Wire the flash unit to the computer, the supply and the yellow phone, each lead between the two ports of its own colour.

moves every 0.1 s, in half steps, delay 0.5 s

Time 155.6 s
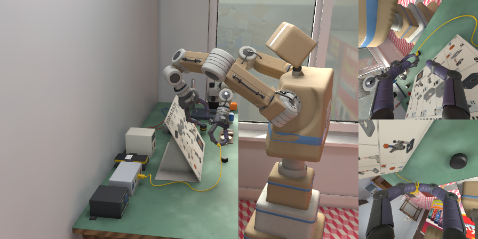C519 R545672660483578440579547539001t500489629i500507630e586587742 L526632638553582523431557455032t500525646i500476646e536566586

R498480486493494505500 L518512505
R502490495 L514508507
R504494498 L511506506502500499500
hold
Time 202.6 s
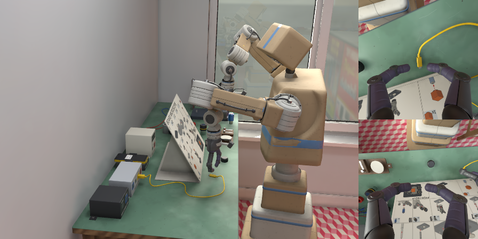C519 R556648688500600500477500403025t500479630i500521630e582560734 L540687632506600498457500410032t500525631i500476631e524593588

hold
L502504499500498500500t500499499
L503512501500496500500t500498499i500501500
L503524501500494500500
L501532502500492500500t500499500
L503536501500494500500
L502532499501496502500
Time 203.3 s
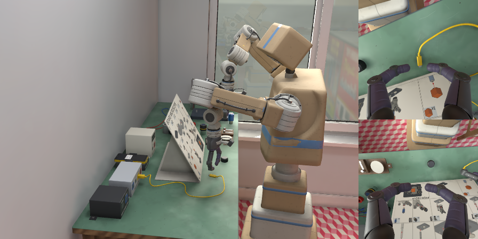C519 R556648688500600500477500403025t500479630i500521630e582560734 L540686632506600497457500410032t500525631i500476631e524592588

L502522499
L502512499
L502504499
hold
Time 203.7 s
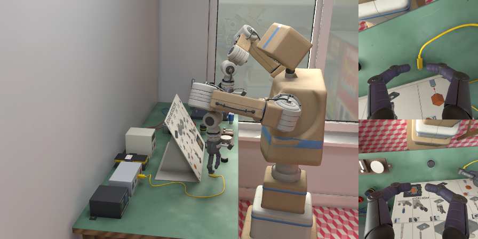C519 R556648688500600500477500403025t500479630i500521630e582560734 L540691632507600497461500408029t500523630i500477630e523596589

hold
hold
hold
L503500501
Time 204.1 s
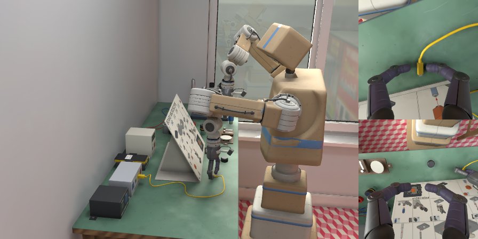C519 R556648688500600500477500403025t500479630i500521630e582560734 L540696632506600498463500407029t500523630i500477630e523600590

L503502501
L502502499
L502498499
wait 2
Li500500501
